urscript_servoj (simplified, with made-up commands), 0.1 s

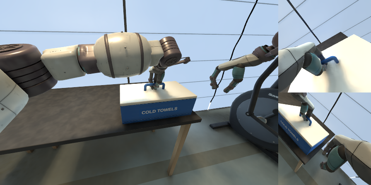R joints 18 88 45 112 95 -78 5, 615 -517 202, -1 -1 -100, 96 29 -1, 29, tips 21 33 153, 30 83 155, 6 83 155. L joints 140 7 -88 94 60 -91 90, 766 -221 161, 9 -3 -100, -99 -7 -9, 0, tips 20 -55 150, 28 -70 154, 5 -63 153. Torso joints 252. Base. Head -11 29. Camera 275 -18 407, 86 -17 -48, -20 -98 0
right: servoj([0.3186, 1.5273, 0.7874, 1.9590, 1.6498, -1.3688, 0.0882])
right: rq_move(192)
right: set_thumb([0.021, 0.033, 0.153])
right: set_index([0.030, 0.083, 0.155])
right: set_middle([0.006, 0.083, 0.155])
left: servoj([2.4352, 0.1270, -1.5294, 1.6384, 1.0488, -1.5960, 1.5690])
left: rq_move(255)
left: set_thumb([0.020, -0.055, 0.150])
left: set_index([0.028, -0.070, 0.154])
left: set_middle([0.005, -0.063, 0.153])
set_torso([0.252])
set_base([0.000, 0.000, 0.0000])
set_head([-0.2001, 0.4993])

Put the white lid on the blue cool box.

right: set_thumb([0.021, 0.034, 0.153])
right: set_index([0.030, 0.082, 0.155])
left: set_thumb([0.020, -0.053, 0.150])
left: set_index([0.028, -0.072, 0.153])
left: set_middle([0.005, -0.066, 0.152])
set_base([0.000, 0.000, 0.0001])
set_head([-0.2013, 0.4993])
